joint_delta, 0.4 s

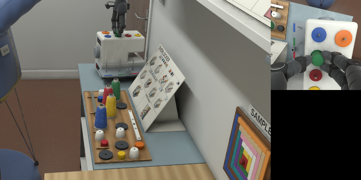R joints 135 -4 -112 86 -68 47 69, 685 230 269, -1 0 -100, -36 93 0, 17, tips 0 -19 176, 15 22 177, -15 20 177. Torso joints 471. Base. Camera 786 -1751 905, 1 90 -45, 100 3 8

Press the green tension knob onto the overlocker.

R493501501504503492505485t500528486i500476490m500478491 B500500500
